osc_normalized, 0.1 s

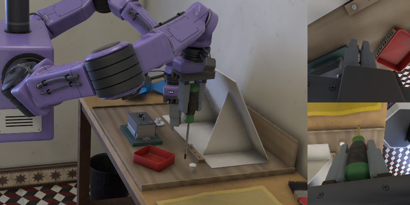R 453 -247 1074, 0 1 -100, -98 -20 0, 30. L 507 -2 930, 8 -5 -100, -55 -83 0, 8. Base. Camera 29 -1315 1486, 28 90 -34, 96 -27 7

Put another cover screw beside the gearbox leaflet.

[0.000, 0.000, 0.000, 0.000, 0.000, 0.000, 1.00, 0.083, -0.062, -0.035, -0.004, -0.014, 0.223, 0.83, 0.000, 0.000, 0.000]
